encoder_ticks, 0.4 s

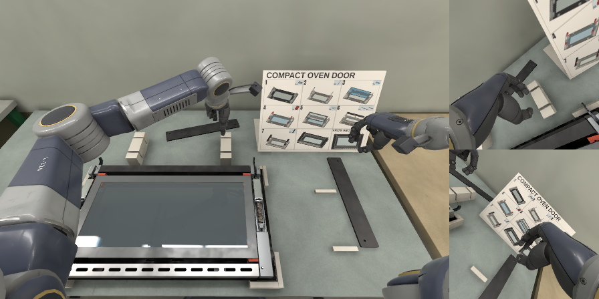R joints 94 81 -83 107 86 -52 -3, 467 -373 1030, 17 5 -99, 95 25 17, 17, tips 15 31 125, 24 63 125, 6 63 126, -10 40 66, -21 39 59. L joints 11 82 -82 68 60 -80 57, 587 2 973, -21 -1 -98, -98 1 21, 32, tips 15 -23 124, 23 -69 125, 7 -70 125, -10 -40 66, -21 -39 60. Torso joints 598. Base. Head 0 51. Camera 111 -4 1453, 62 0 -78, 0 -100 0
3119,2968,1098,3269,3021,1458,2011,17,15,31,125,24,63,125,6,63,126,-10,40,66,-21,39,59,2169,2983,1114,2823,2727,1142,2699,32,15,-23,124,23,-69,125,7,-70,125,-10,-40,66,-21,-39,60,598,0,0,2048,2048,2631

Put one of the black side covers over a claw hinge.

3122,2973,1099,3281,3015,1458,2024,17,15,31,125,24,63,125,6,64,126,-10,40,66,-21,39,59,2182,2982,1117,2837,2729,1142,2700,31,15,-23,124,23,-69,125,7,-70,125,-10,-40,66,-21,-39,59,598,23,-36,2048,2048,2631
